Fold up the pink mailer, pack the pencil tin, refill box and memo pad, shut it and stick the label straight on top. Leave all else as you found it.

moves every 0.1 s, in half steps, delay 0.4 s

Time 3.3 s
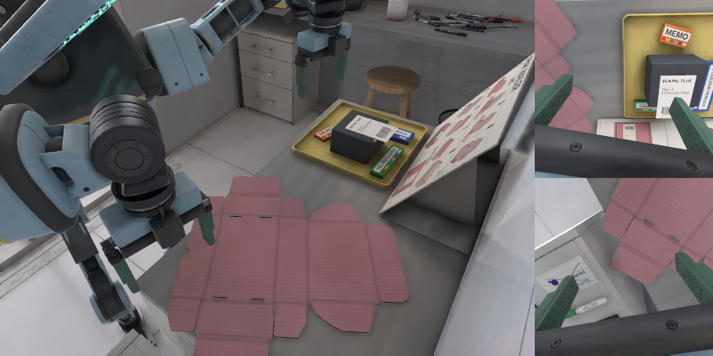C542 R464603324501600499578500563110e390560305 L530596433500600501578500562110e500557502

hold
B499502504
B495508513
B490517525
B486524536
B483528544
B481530547
B481529546
B484526541
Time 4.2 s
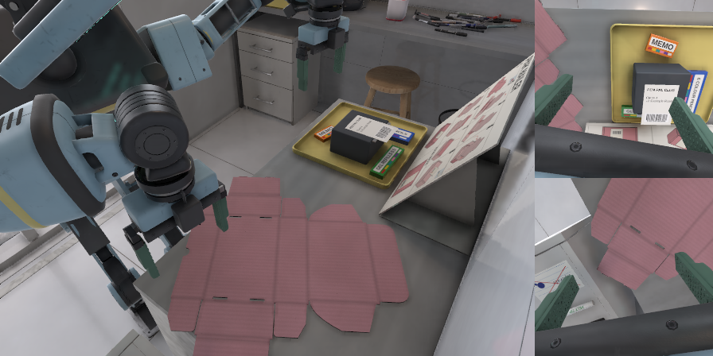C542 R471603333501600500575500567110e396560309 L531596446500600501575500566110e499557510

B487521533
B492514521
B497505509
hold
hold
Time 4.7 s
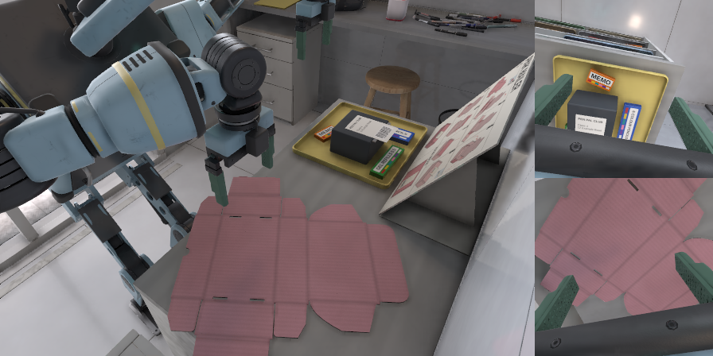C542 R492603369501600499562500579110e424560334 L531596491499600500562500578110e486557551

hold
hold
hold
hold
hold
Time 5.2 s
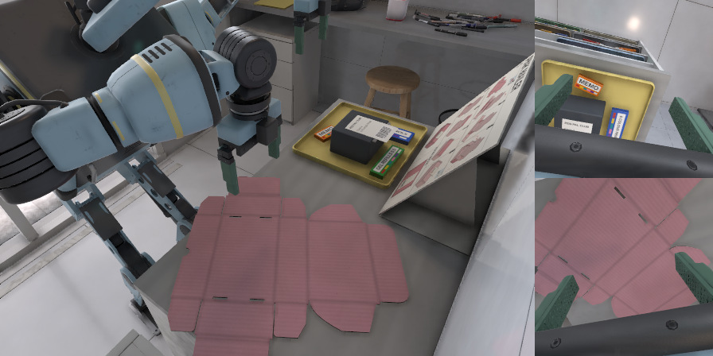C542 R493603371501600499561500579110e425560336 L530596494499600501561500579110e485557554

R494532467499484493500
R488564433497468487500
R485578415498464484500
R486576420496464485500
R485576423496464485500
R485576423493464485500
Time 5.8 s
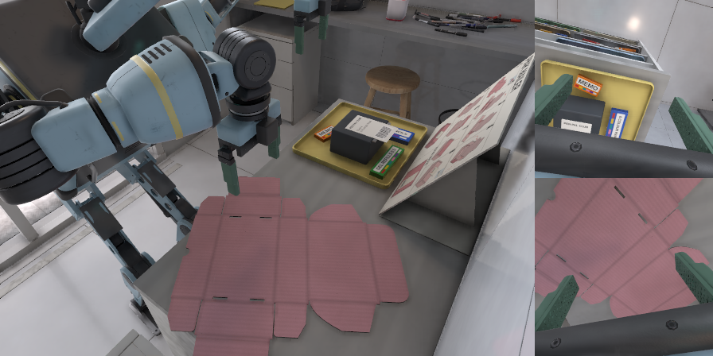C542 R493605370503600499557499582110e424562334 L531596494499600500561500579110e485557554

R486574420493464485500e438538457
R488570426492466486500e442536464
R492544453495480491500
R496514485498492497500
hold
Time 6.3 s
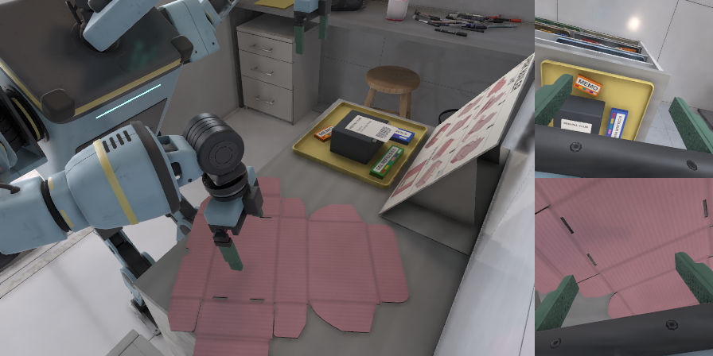C542 R488629346519598498522498598110e405578315 L531596494499600500561500579110e485557554

hold
hold
L500502500
L500506497498502501500
L501512494494504502500
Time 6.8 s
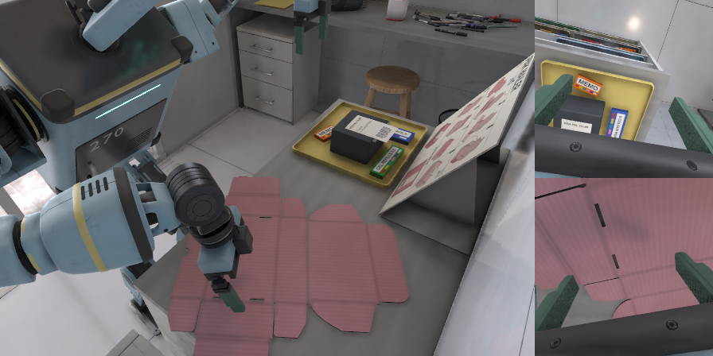C542 R486636337524597498508500600110e401581312 L531596494499600500561500579110e485557554

L504518492490504503500
L503524488487506505500e513542507
L502530480485510507500e518550506
L503534472484512505500e521550501
L502536463481514505500e523558500
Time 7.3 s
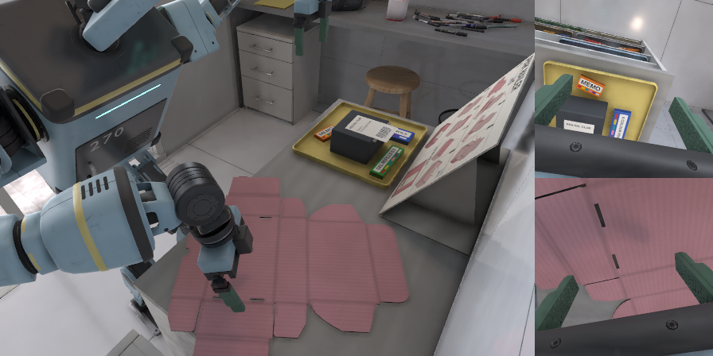C542 R486636337524597498509500600110e401581313 L531598493498600496563504578110e486560555

L500538452479518506500e533562490
L499538440478524507500e538564483
R500502500 L496536427478526504500e544564476
L492530415477528503500e547564463
L486526404478532502500e553558454
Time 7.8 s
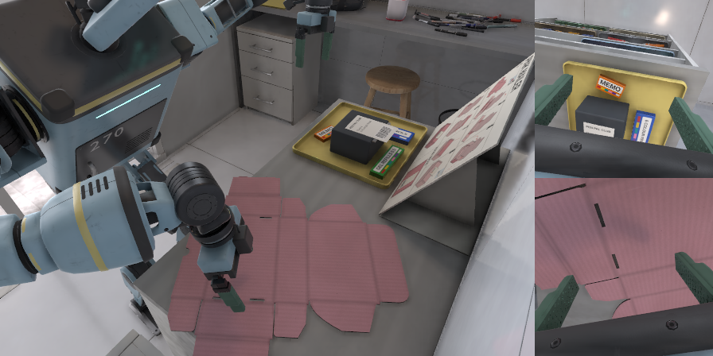C542 R486636337524597498509500600110e401581313 L531606485492598482570518569110e490572555

L479520395480538500500e556548441
L473508387480540498500e557536430
L466502385482542496500e557526420
L459498385485544494500e555514414
L451492389489544489500e551502412
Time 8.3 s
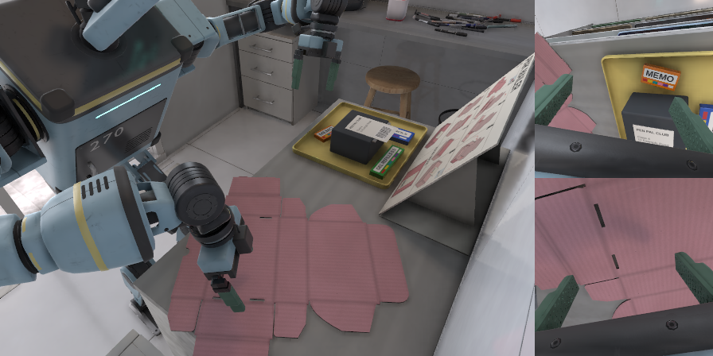C542 R486636337524597498509500600110e401581313 L528615463481592467585533542110e502589547

L446486392489544486500e546488406
L443484400493542485500e538478409
L440484410495542484500e531468407
L438486421498540481500e525462415
L441488431500538480500e517454418
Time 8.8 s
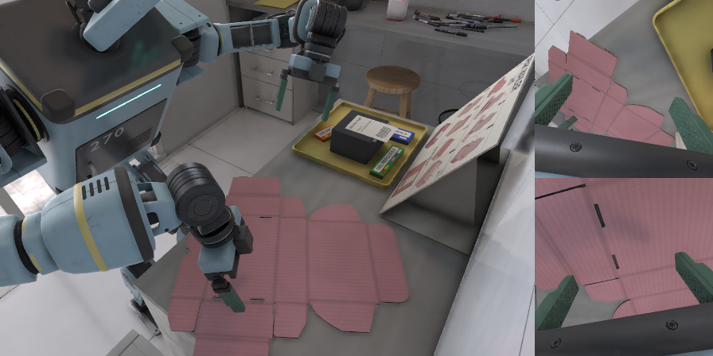C542 R486636337524597498509500600110e401581312 L515614429472590465596528495110e520594519

L446490441500534480500e509452424
L451492450502530480500e504448434
L458496462504526482500e499452440
L464496470502522483500e495456448
L470498475502520486500e492462458
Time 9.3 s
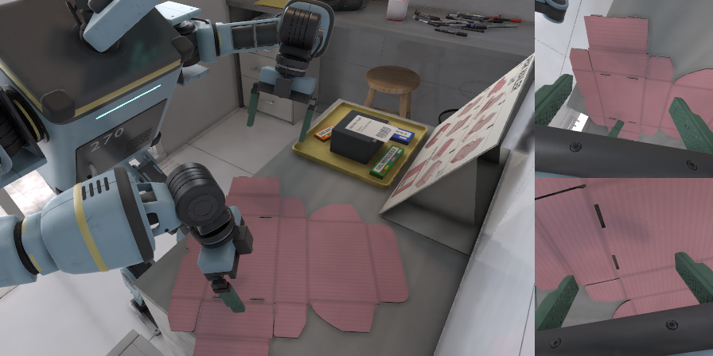C542 R486636337524597498509500600110e401581312 L499610408477594474591511460110e526583496

L478500482503516488500e493468465
L485502487503510490500e496480478
L489500493501506494500e495484484
L495500496500504497500e499494496
hold
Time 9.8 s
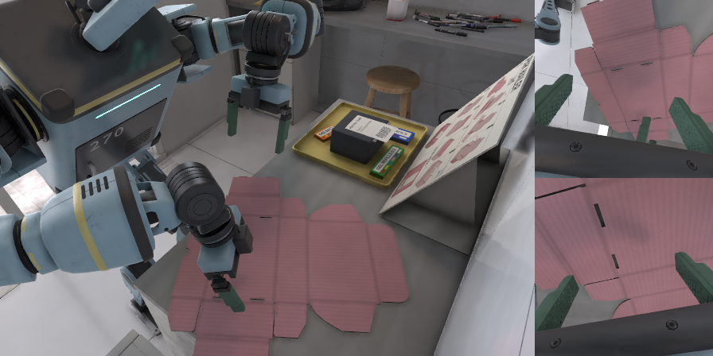C542 R486636337524597498509500600110e401581313 L490610401487597481581500442110e524572483

hold
hold
hold
R498532501500502500500 L506536495
R495562504 L513574490500500500497
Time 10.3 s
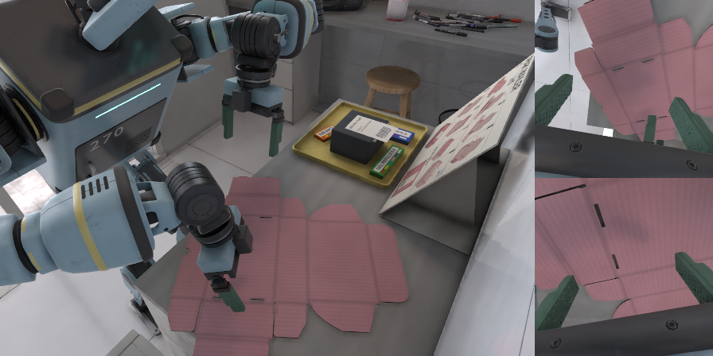C542 R486636337524597498509500600110e401581313 L489610400489598482579497439110e524570481

R495560504 L515592491
R498536501 L515588491e504538499
R500522500 L514588492
R500520500 L514582492
L508552494
R500512500 L503518498
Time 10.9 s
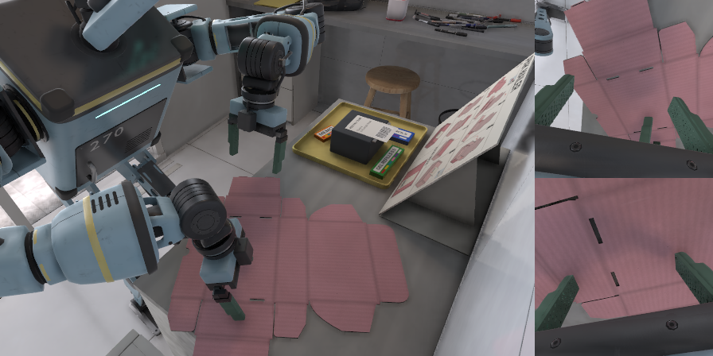C542 R486646338524597498510500600110e401585312 L491622398489598482579498439107e525577480

hold
L502500499
hold
R500516500 L500502500
R500520500 L500506500
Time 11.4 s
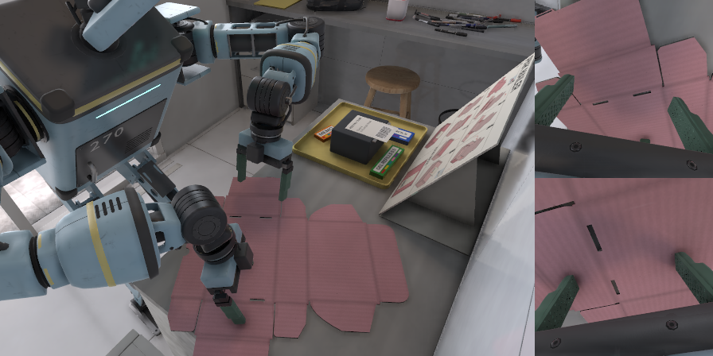C542 R486648338524597497510501600110e401587312 L493638396489598482579497439107e525585480

R500520503501504502500 L500508500
R499520506501510502500 L502508499
R500520510501518502500 L500508500
R501522517501526502500 L500508500
R501522524501534502500 L500508500
R499522528501538502500 L500508500
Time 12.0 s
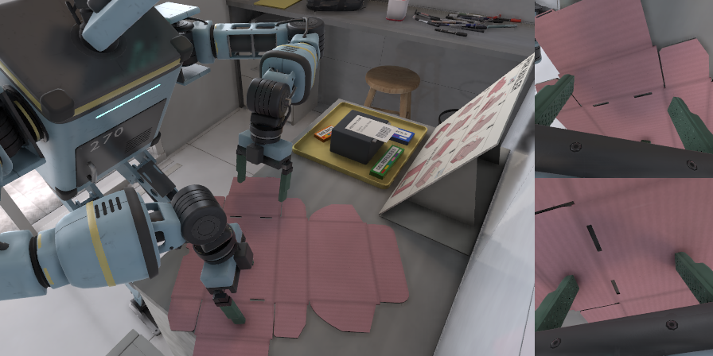C542 R486648338525597496512501599110e401587312 L493640396489598482579497439107e526585480

R501522530501540502500 L500508500
R502522532502540503500e532500518 L500506500
R500522533502536503500 L502506499
R501522530501530502500 L502508499
R501522524501522502500 L499508498
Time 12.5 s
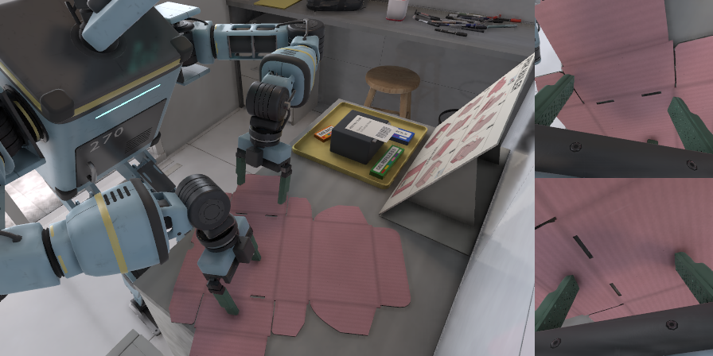C542 R486648343523597489540500592110e405587314 L492642397489598482579497439107e526587480

R501522517502516503500 L499506498
R500522513502510503500
hold
R499520506 L503502500
hold
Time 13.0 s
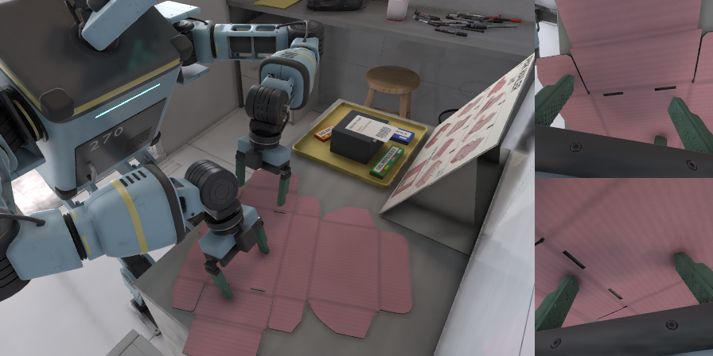C542 R487648348521597485559500581110e410586317 L492643397489598482579497439107e525587480

hold
hold
hold
L502502499
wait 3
R510494490503502500500 L502500499502500499500
R522472473504502499500 L501500502
R539468446505500496500 L504500515498500497500
R547482430505500496500 L505500532496500495500
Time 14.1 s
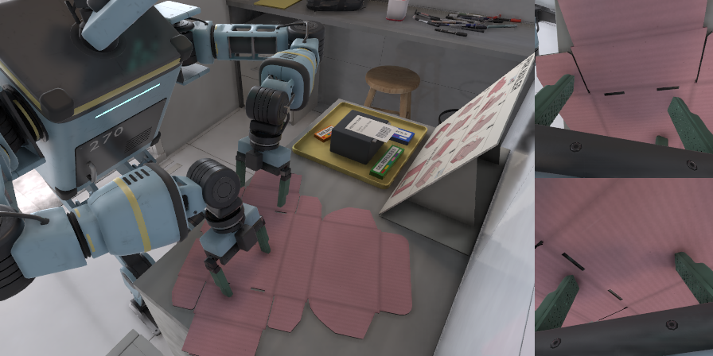C542 R487648349520597485561500580110e411586318 L492643397489598482579497439107e525587480

R551494425506500495500 L506502541496498495500
R553498425506498495500 L505504539496500495500
R548504432505498496500 L505510532498500497500
R540512444503500498500 L504518522499500498500
R524522466502500496500 L501524512
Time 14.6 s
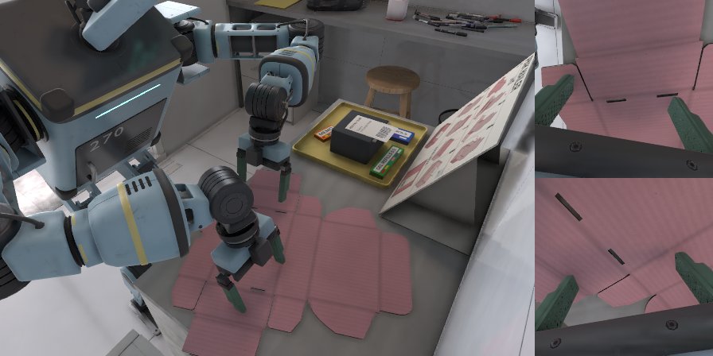C542 R497643334522597489561495579110e411585318 L493643402492598480579494440107e526587486

R507528489500500497500 L502526503
R490520503 L516516501e501500507
R478506507 L533506500
R469506509 L551502501
R467506510 L564502501500500497500
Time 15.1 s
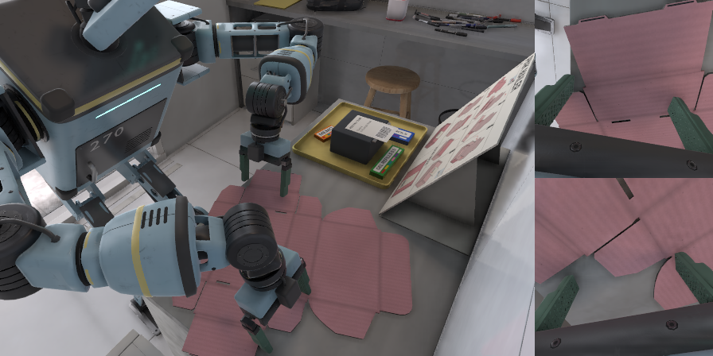C542 R505646322524597493560491580110e415588321 L494648407494597478579492439107e526589492

R464506513 L574504501
R461506515 L577504501499500498500
R464506518 L573504496
R468506517 L565504495
R477506516 L549504495
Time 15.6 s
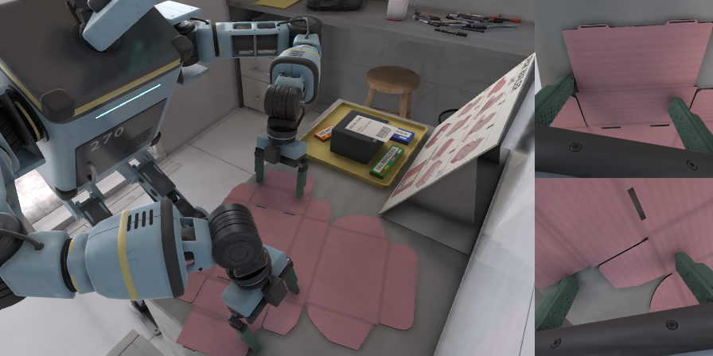C542 R498647324525596491559492580110e409589316 L507649407493598479579492440108e526590495

R485506509e491494495 L530504497
R491506507 L513504497e500494500
R495502506 L500500497
R497486512501502502500 L490480497
R497470525500502503500 L478462494
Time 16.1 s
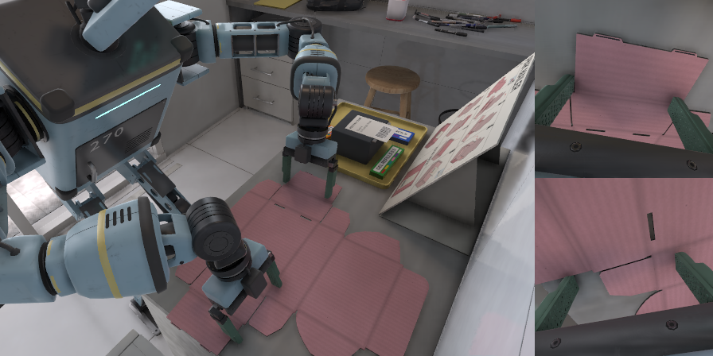C542 R492647328525596491559492580110e404588314 L521649406493598479579493440107e526590496

R492474552495502504500 L453468486500500500500
R486498577492502506500 L428490475502500503500
R486514577492502506500 L415502470504500505500e503496455
R488520563494502505500 L415502470504500505500e502494453
R493526536 L415502470504500505500e499498447
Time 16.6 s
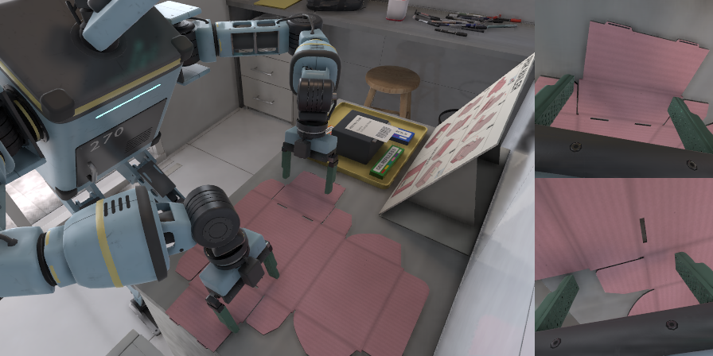C542 R491643332523597490560493580110e404586314 L519644405494597478579491440107e526588495

R497526512 L421502470e498500448
R498518501 L451502483502500503500
R500514500
hold
hold
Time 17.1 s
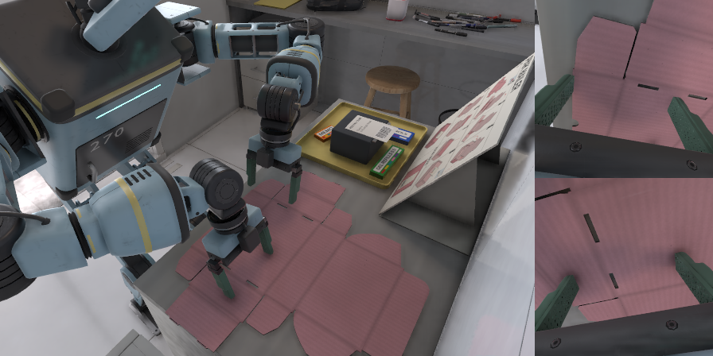C542 R488648347520597485561500579110e411586318 L494644397491598482580496440107e526587481

R499522498 L503516498498502501500
R498532497 L503528498
R498536497 L503526498
R498540497 L503518498
L503516498
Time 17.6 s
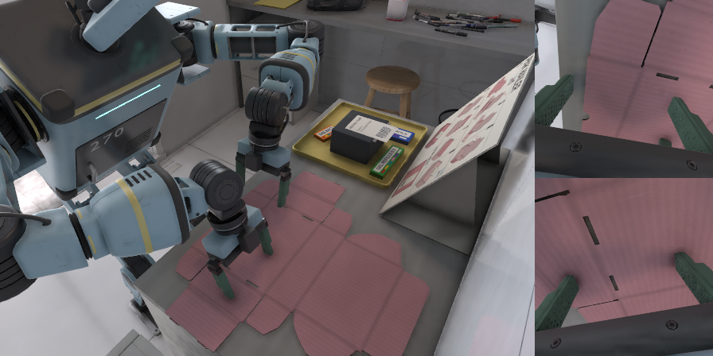C542 R488648347520597485561500579110e411586318 L492645397490598482579497439107e525587479

L503516498500500500488
L503518498
L502522499503500500486
L502524499
L505526496
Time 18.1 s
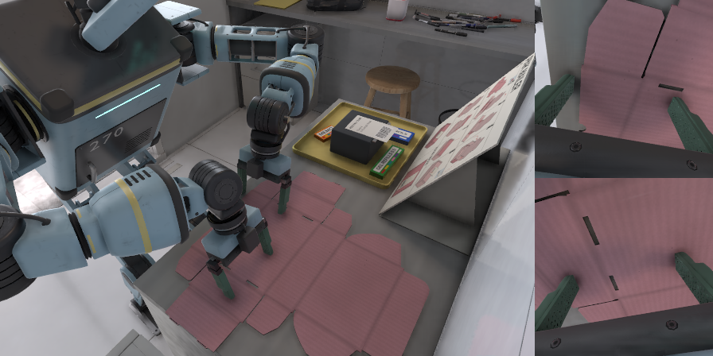C542 R488648347520597484561500579110e411586318 L492649396490598481579497439102e525590479

hold
L505526496
hold
hold
L506520495510500513495
L508512494518500524500
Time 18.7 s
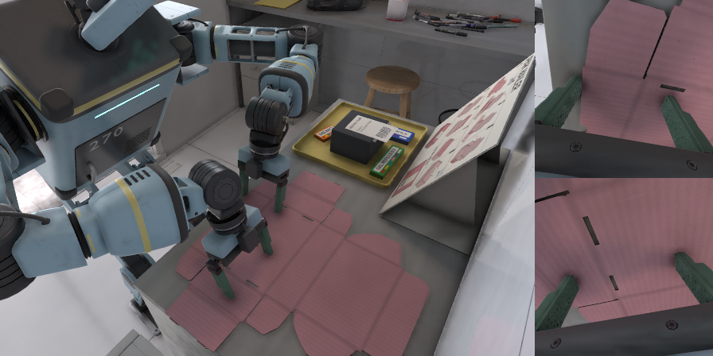C542 R488648347521596484561500579110e411586318 L492650397490598482579497439091e525590479

L509508493523500533500
L511506491524500534500e494510467
L513504490525500536490e493510465
L514504489524500534500e491514456
L517510486522498531492
L517508486521498530488
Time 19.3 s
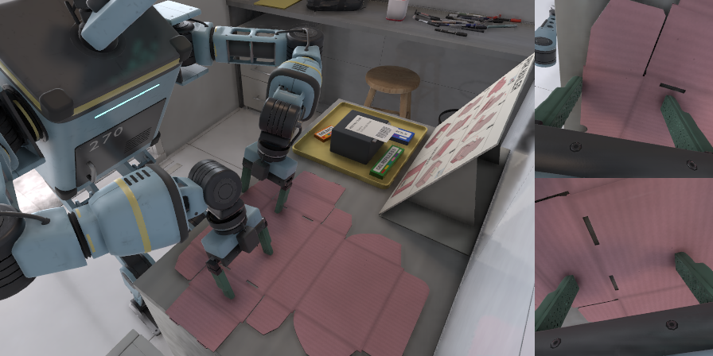C542 R488648347521596484561500579110e411586318 L492647397473596495578519440089e525591475

L519510485518498526500
L514508489515500519520
L502502499495500494500
L489496509477498467500
R496542498 L486500511466498453500e519462569
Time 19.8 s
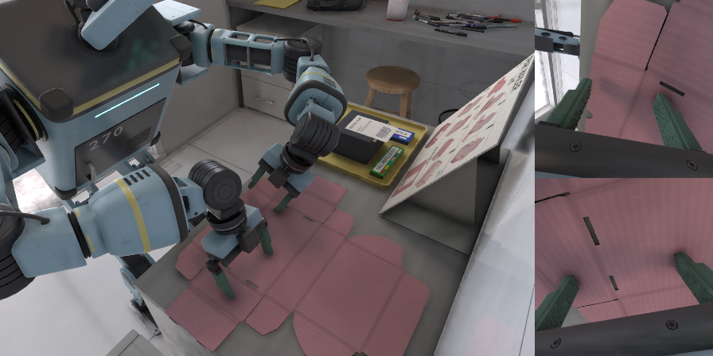C542 R488648347521596484562500579110e411586318 L494644395447584514568552448069e522594464

L481504515462500448500e513462566
L478510517460500445490e508470559
L481514515459500444500
L487512510457500442476
L492506503457502442500
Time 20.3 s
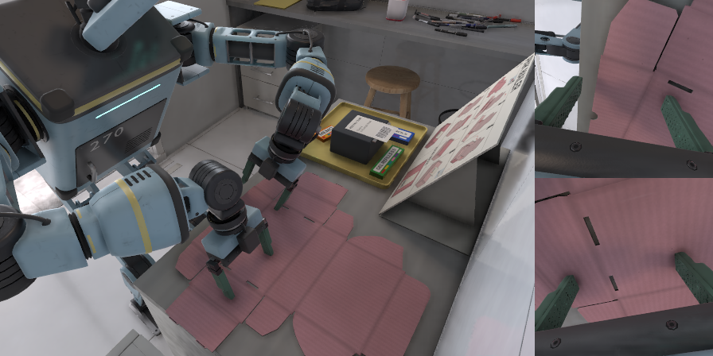C542 R488648347520597484562500578110e411586318 L491643398472596497578521441091e525588475

L502500496461502447493
L514496489468500456500
L522490483475500468500
L528482478484500479500
L533470474490500487500e499480498
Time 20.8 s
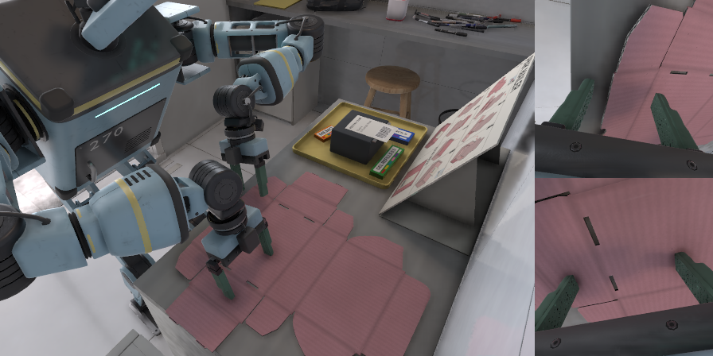C542 R488648347521597484562500578110e411586318 L487645400521588458571456445060e526586482

L541456468
L547454463
L553464461498498497500
L556482459
L555502460
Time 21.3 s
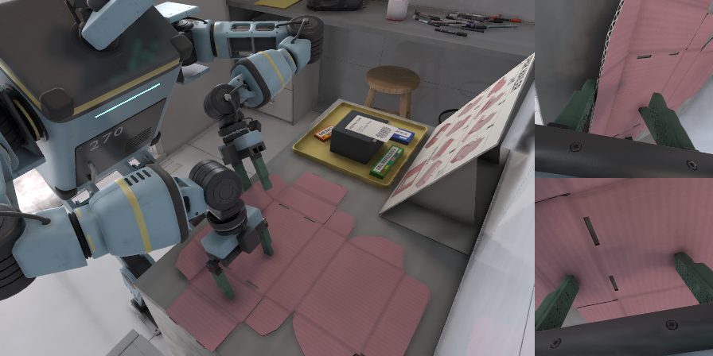C542 R488648347521596484562500578110e411586318 L492639396535576446561437452060e526586482

L550518466
L539530472
L531538478e501516494
L523538484e499514493
L522542486e501518494
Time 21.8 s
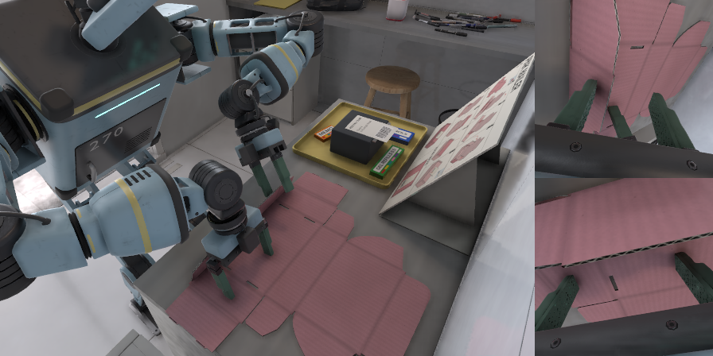C542 R488648347521596484562500578110e411586318 L505634386537575445561436453060e526583482

L523550487
L521550488
L520548490
L520546490
hold
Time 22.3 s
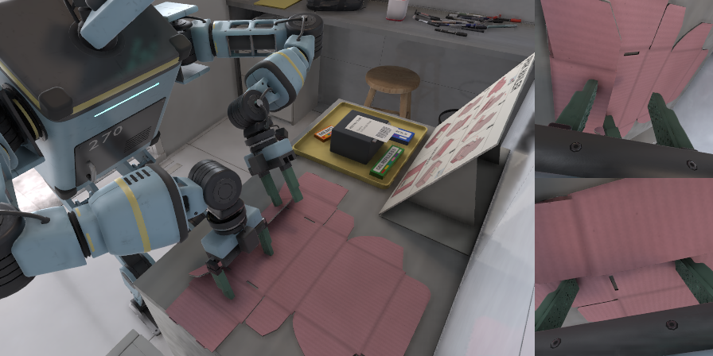C542 R488648347521596483562500578110e411586318 L508638384536575445561436453058e526585481

hold
hold
hold
hold
hold
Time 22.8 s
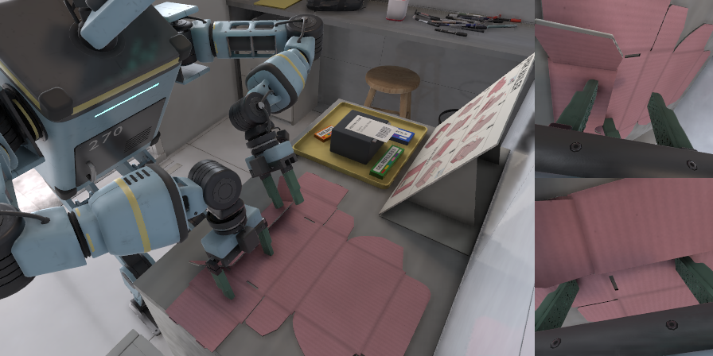C542 R488648347521596483562500578110e411586318 L508639384536575445561436453058e526585481

L512540493
L513548495
L513548495
L513548495
hold
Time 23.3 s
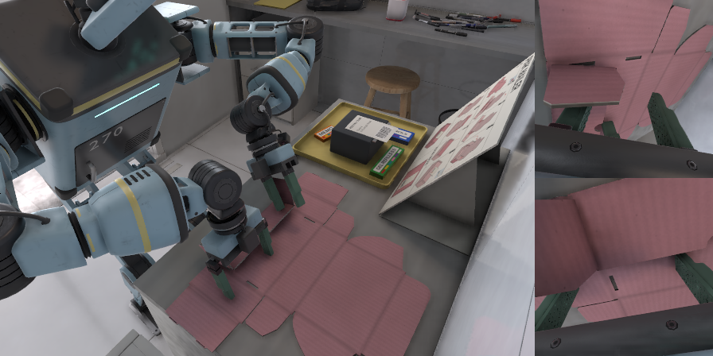C542 R488648347521596483562500578110e411586318 L509641383537575445561436453058e526586481

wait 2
L512512493501498502513
L515478491502496503523
L522452486502484516500e497464490
L525440483505470532512
L528450481505460539500
L528472483505454542504
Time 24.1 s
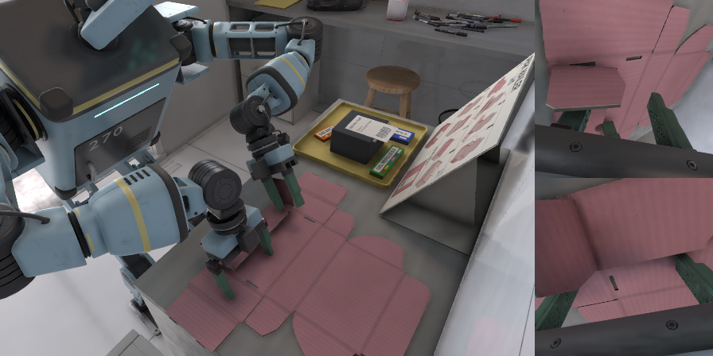C542 R488648347521596483562500578110e411586318 L509640383536575445561436453059e526586481

L527492489505450539500
L525502493505448536503
L525510496504446535500
L523514497505444532503e497506480
L524518499505444529500e496500478
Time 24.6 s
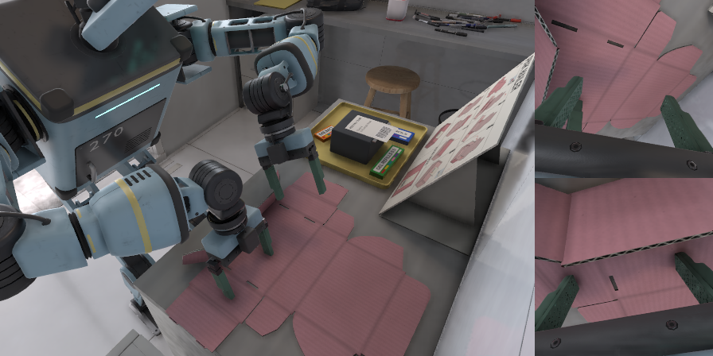C542 R488648347520597484562500578110e411586318 L516628380527588460589462476089e524579475

L522518498508444527504
L523520500510442525500
L523524500510442525503
L526526498510442523500
L526532495512444519500
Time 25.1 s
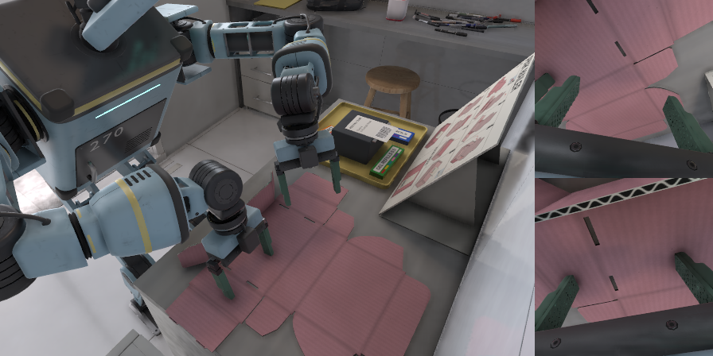C542 R488648347520597484562500578110e411586318 L521630379517595474597488520095e524580470

L531552491511452514500
L533566487509464511500
L524550489505482506500e492518473
L509520493501494502500
hold
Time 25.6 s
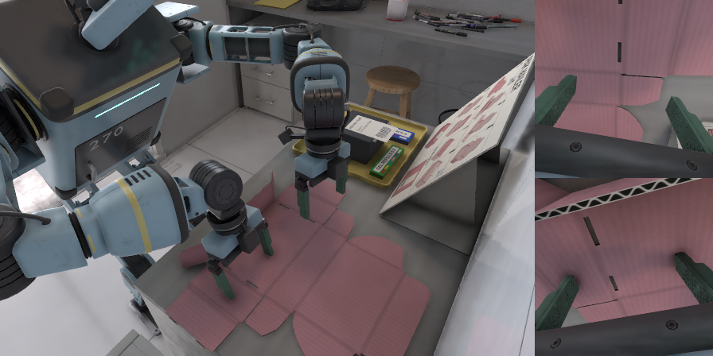C542 R488648347520597484562500578110e411586318 L527636380506599490574503568102e522584463

hold
hold
hold
L505504496
hold
